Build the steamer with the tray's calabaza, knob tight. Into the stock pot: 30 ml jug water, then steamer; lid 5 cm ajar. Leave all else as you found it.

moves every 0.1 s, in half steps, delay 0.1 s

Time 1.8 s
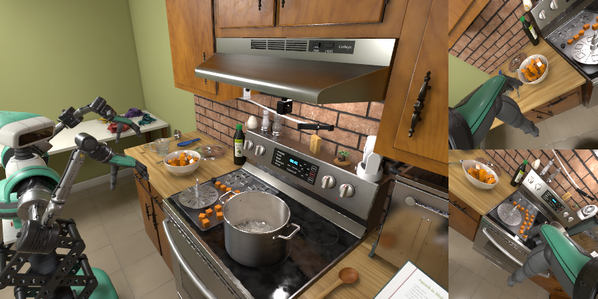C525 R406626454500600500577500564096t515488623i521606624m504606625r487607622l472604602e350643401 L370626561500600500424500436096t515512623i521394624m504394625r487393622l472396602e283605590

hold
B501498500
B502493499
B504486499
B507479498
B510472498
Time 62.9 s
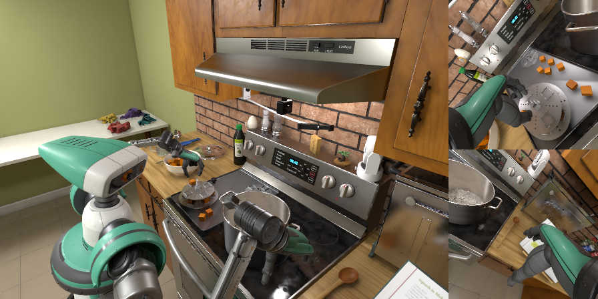C525 R530626356500600500582500557096t515488623i521606624m504606625r487607622l472604602e470643308 L459656510500600505405501470036t515479624i524427625m506428625r490461564l478460558e363632535

L532518400503536501500r500499502l501501502
L529532404504536500500l500501501
L524556417503534501500l500500501
L520572432503534501500
L513588455502534499500
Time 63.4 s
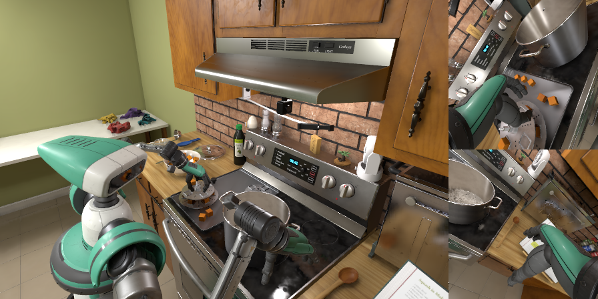C525 R530626356500600500582500557096t515488623i521606624m504606625r487607622l472604602e470643308 L467664486500600508400500501036t515479624i524427625m506428625r490460566l478461560e377633535

L507592473502532499500
L501576488502522499500e498528501
L500552496
L500524500
hold
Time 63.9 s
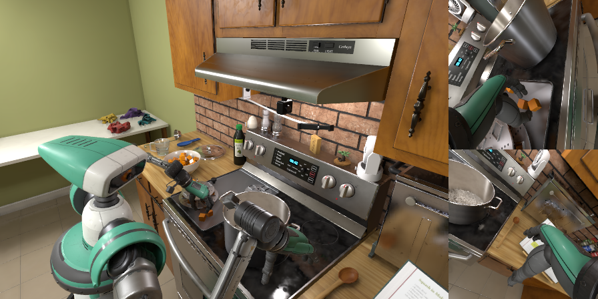C525 R530626356500600500582500557096t515488623i521606624m504606625r487607622l472604602e470643308 L468683481502599510402500520036t515479624i524427625m506428625r490460566l479461560e378639535

L501500502500502500500
hold
L498500501500500500500
hold
hold
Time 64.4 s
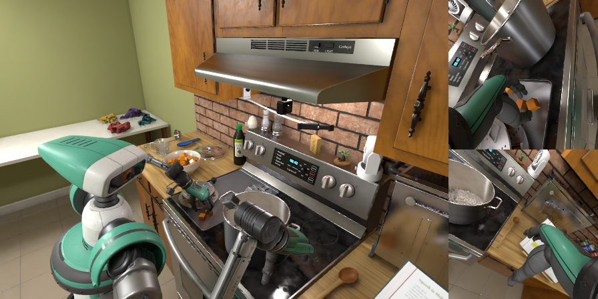C525 R530626356500600500582500557096t515488623i521606624m504606625r487607622l472604602e470643308 L468683481502599510402500520036t515479624i524427625m506428625r490460566l479461560e377639535

L503512501500498500500
L503526501
L502534499500498500500
L501532497
L499520498
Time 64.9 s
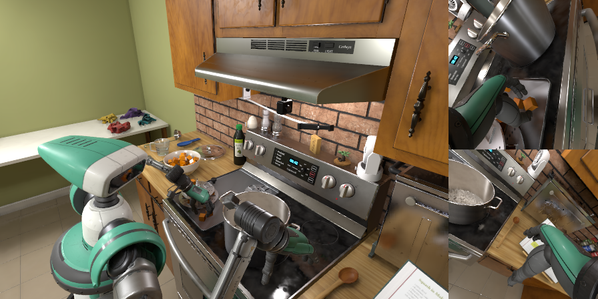C525 R530626356500600500582500557096t515488623i521606624m504606625r487607622l472604602e470643308 L469688481502599510402500519036t515479624i524427625m506428625r490460566l479461560e378642535

hold
hold
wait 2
L500502500t500498500i500503500m500502500
L500504500t500496500i500505500m500504500
Li500505500m500504500
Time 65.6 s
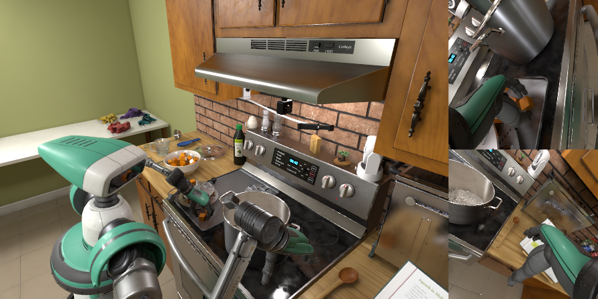C525 R530626356500600500582500557096t515488623i521606624m504606625r487607622l472604602e470643308 L469691481502599510402500519034t515478624i524429625m506429625r490460566l479461560e378642535

Lt500497500i500505500m500504500
Lt500497500i500504500m500504500
L500496500t500497500i500503500m500504500
L500484500t500497500
L501466502500498500500t501495499i500503499m500502499l500500499
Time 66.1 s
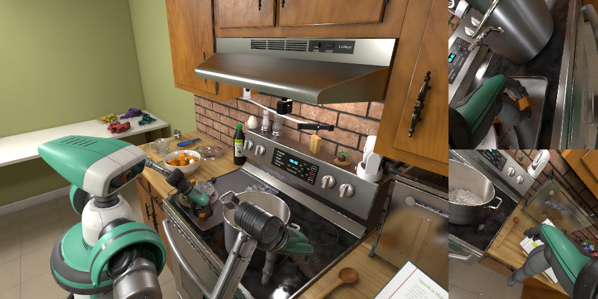C525 R530626356500600500582500557096t515488623i521606624m504606625r487607622l472604602e470643308 L469690481502599510402500519024t515474624i524435626m506435625r490460566l479461560e378642535

L501442506500484500500t502484495i499508497m500507497r500500497l500500498
L499426513500468500500t503474491i498513496m499511495l501500497e512462497
L501430532500454500500t502477492i498512496r500500497e508462499
L503446556500446500500t502478493i498513496m499511496r500500497l501499497e503468497
L504468573500444500500r500500497
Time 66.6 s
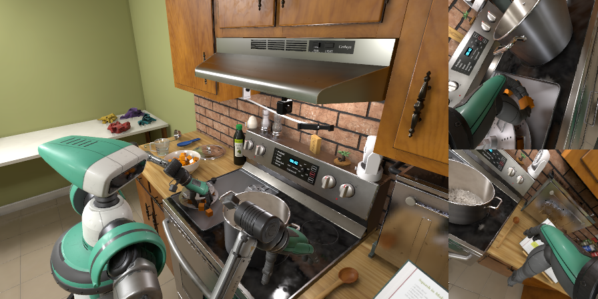C525 R530626356500600500582500557096t515488623i521606624m504606625r487607622l472604602e470643308 L469676485500599510400501494021t515471624i523436625m506435625r490460563l479460557e379635535

L503482580500444500500t502480493i499512496m500510496r500500497l500500498
L502498582501444502500t502481494i499510497m500509497r500500497l500500498
L504500577501448502500t501483495i499509497m500508497l500500498
L505500559501460502500t501485496i499508498m500507498r500499498l500499498
L502500539500472500500t501486496l500499498
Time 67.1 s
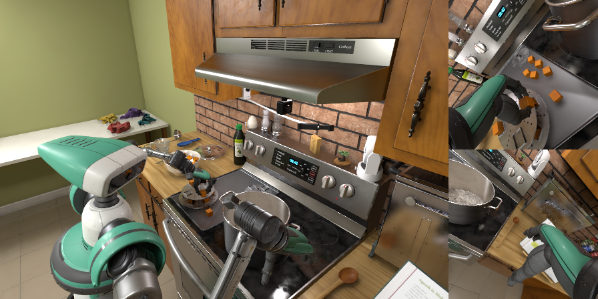C525 R530626356500600500582500557096t515488623i521606624m504606625r487607622l472604602e470643308 L470672505495600508414500449021t515472624i524436625m506436625r491460559l479460553e379634534

L500500520502486499500t501487496i499507498m499506497r499499498
Lt501488497m499506497r499499499l500499499
Lm499506498
Lt501486496i499508498m500507498r500498499
Lt501484496
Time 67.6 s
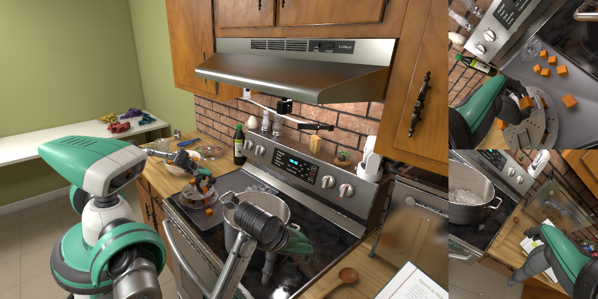C525 R530626356500600500582500557096t515488623i521606624m504606625r487607622l472604602e470643308 L470673509494599508419500441022t515472624i524436625m506436625r490459557l478458551e379634534

hold
L500500500500498500500
L498506501500496500500t501486496
L497512499500496500500t501488497i499507498m499506498
L497516499t501489497i499506498
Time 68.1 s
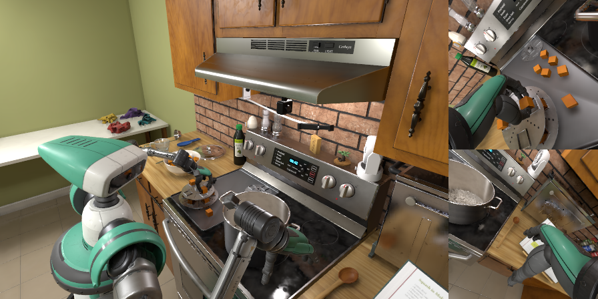C525 R530626356500600500582500557096t515488623i521606624m504606625r487607622l472604602e470643308 L469673509494599508420500440021t515472624i524436625m506436625r490457556l478458551e379634534

L499514498500498500500m500505498
L500510500t501489497
hold
Lt502487497
Lm499506497
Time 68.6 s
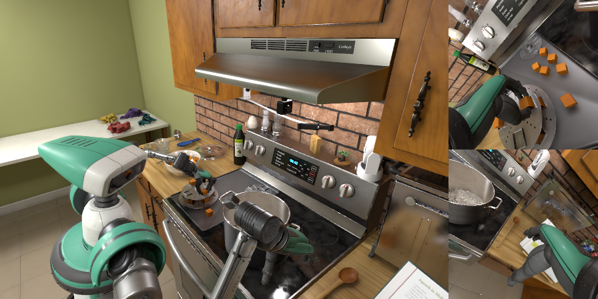C525 R530626356500600500582500557096t515488623i521606624m504606625r487607622l472604602e470643308 L469676509494599508421500439022t515473624i524437625m507436625r490457556l478458551e379635534

Lt501490497i499505498m500505498
L500502500t500497499i500502499m500502499
L500504500t500501500i500499500m500499500
Lt500501500m500498500
L500498500t500501500i500498500m500498500
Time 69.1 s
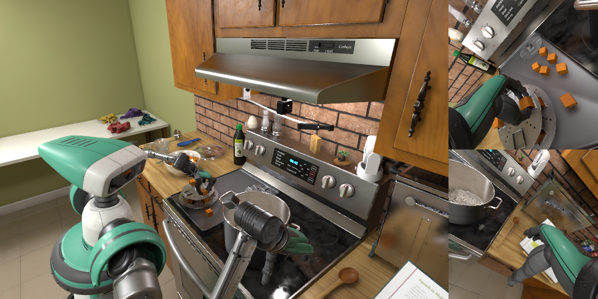C525 R530626356500600500582500557096t515488623i521606624m504606625r487607622l472604602e470643308 L469677509494599508421500439024t515474624i524435625m507435625r490457556l478458551e379635535

L500486500t500502500i500497500m500497500
L500472496t500505500i500493500m500494500r500501501l500501501
L506466475497502499500r500502504l500500503e517478494
L517468451494504496500t500502500l500501504
L525486429493508494500r500501507
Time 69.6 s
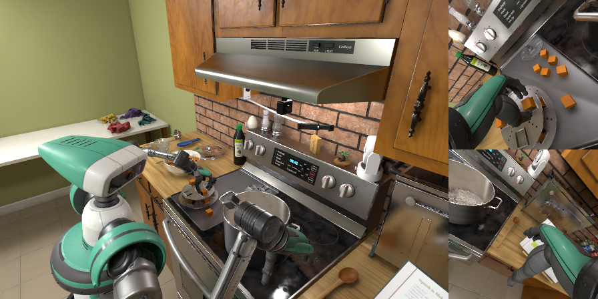C525 R530626356500600500582500557096t515488623i521606624m504606625r487607622l472604602e470643308 L470671505495600507420500440036t515479624i524428625m507428625r490459559l478458553e383632534

L529508419493508494500l501503504
L523540430491508495500r500500504l501502503
L514562454491508495500r500500502l501501503
L506562480494504496500e502524504
L501544493497502497500r500500501
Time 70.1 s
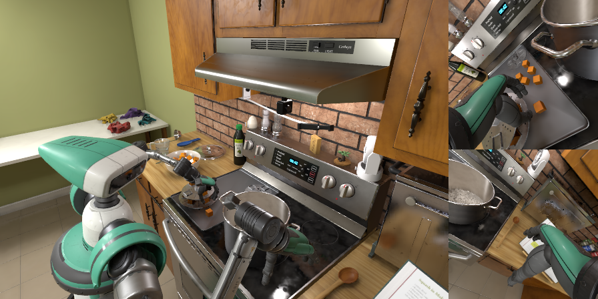C525 R530626356500600500582500557096t515488623i521606624m504606625r487607622l472604602e470643308 L476679489499600501416500446036t515479624i524428625m507428625r490460565l479461558e391636532

L500520500l500500501
hold
hold
hold
hold
L498514501500498500500
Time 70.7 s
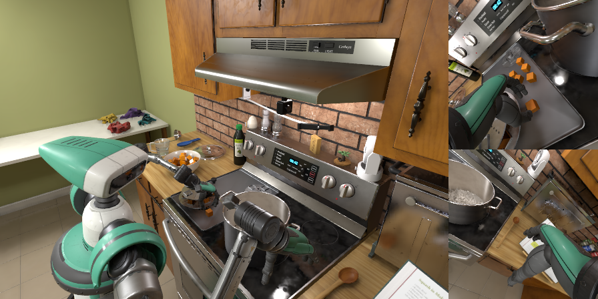C525 R530626356500600500582500557096t515488623i521606624m504606625r487607622l472604602e470643308 L476683489500600500416500446036t515479624i524428625m507428625r490460566l479461560e391637532

L496528502500494500500
L496536500
L498532501
L500522500
hold
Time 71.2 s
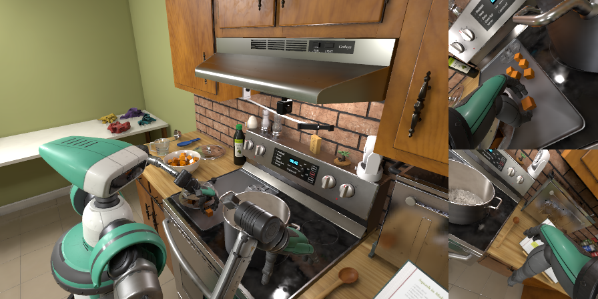C525 R530626356500600500582500557096t515488623i521606624m504606625r487607622l472604602e470643308 L476690489500600500417500444036t515479624i524428625m507428625r490460566l479461560e391641532

hold
hold
L500502500t500496500i500504500m500504500
L500504500
Lt500496500i500504500m500504500
Lt500497500i500504500m500504500
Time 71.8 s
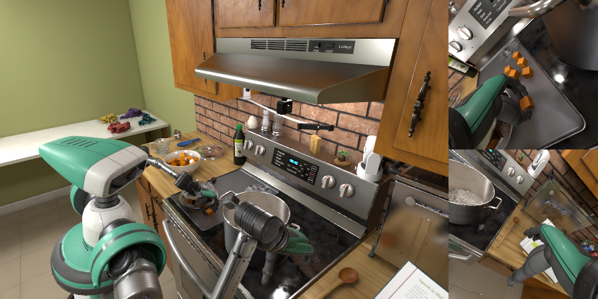C525 R530626356500600500582500557096t515488623i521606624m504606625r487607622l472604602e470643308 L476691489500600500417500444028t515475624i524432625m507432625r490460566l479461560e391641532

Lt500497500i500504500m500504500
L498496501t500497500
L498480501t500496500i499501500
L498460501500502500500t501484496i499506498m499506498r500500498l500499498
L499438503499520498500t503474491i498512496m499511495r500500497l501500497e479472503
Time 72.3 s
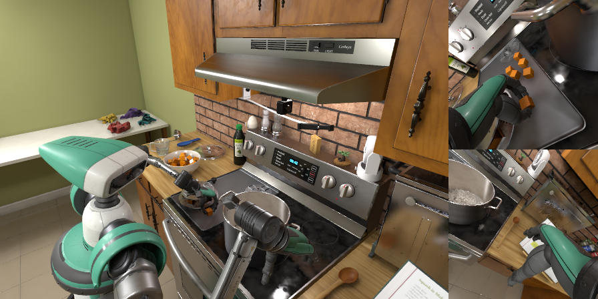C525 R530626356500600500582500557096t515488623i521606624m504606625r487607622l472604602e470643308 L476687489500600500417500444022t515472624i524435625m506435625r490460566l479461559e391640533

L499426507500540500500t503477491r500500497l501500497
L498424516500554500500t502478493i498513497m500512496r500500497l501500498
L497434528500560500500t502480494i499512497r500500497l500500498
L496444546500562500500t502481494m499511496r500500497l500500498
L495456557500562500500t501483495i499509498m499509497r500500497l500500498
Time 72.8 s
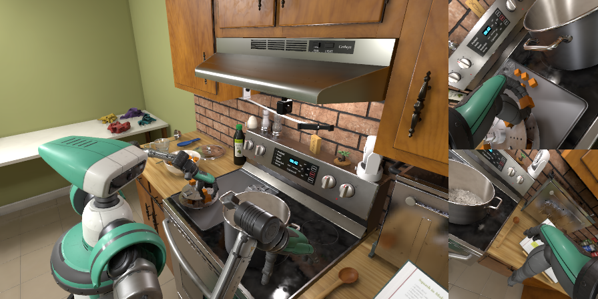C525 R530626356500600500582500557096t515488623i521606624m504606625r487607622l472604602e470643308 L475670495500600500401500486021t515471624i524436625m507436625r490460561l479461555e378635535

L495470566499562498500t501486496i499506498m499506497r500499497l500499498
L495482570499562498500t501489497i499505498m500505498l500499498
L494490573500562500500t501491498i499504499r500499498l500499498
L494496573500562500500t501492498m500505499
L494500573500562500500t501489497i499506498m500506498r499499498l500499499e515506500
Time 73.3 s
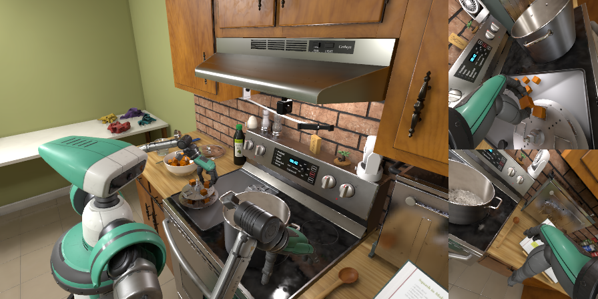C525 R530626356500600500582500557096t515488623i521606624m504606625r487607622l472604602e470643308 L474665513500600500408500540022t515472624i524435626m506435625r490459557l478459552e372639535

L494502573500562500500i499506498
L494508569500562500500r500499499
L494522560500558500500r500499499
L498532538502542499500t501487497i499506499
L498536516503524501500m499507497
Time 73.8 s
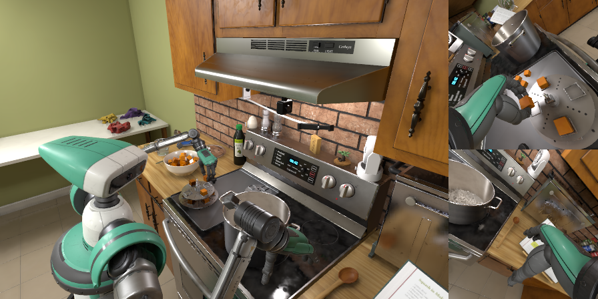C525 R530626356500600500582500557096t515488623i521606624m504606625r487607622l472604602e470643308 L472668528500600499436501577022t515472624i523435625m507435625r490457556l478459551e379641535

L499524503i499507498
Lm500506498
Lt500488497i500506498m500505498
Lt500489497i500505499
hold
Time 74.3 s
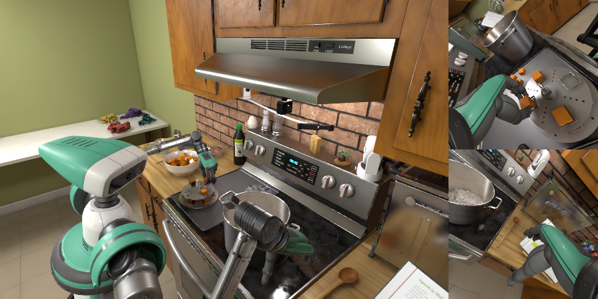C525 R530626356500600500582500557096t515488623i521606624m504606625r487607622l472604602e470643308 L472672529500600500441500581022t514472624i524436625m506435625r490457556l478459551e382643535

hold
L501506497
L502514495t501490497
L502518495
L501516497
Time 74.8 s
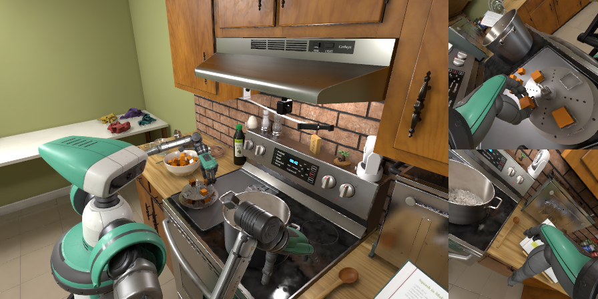C525 R530626356500600500582500557096t515488623i521606624m504606625r487607622l472604602e470643308 L473675528500600500441500581022t514472624i524436625m506435625r490457556l478459551e382643535

L500510500t501488497
Lt501486497i499506498m500506498
Li499507498m500507498
hold
Lt501490497i499505498m500505498
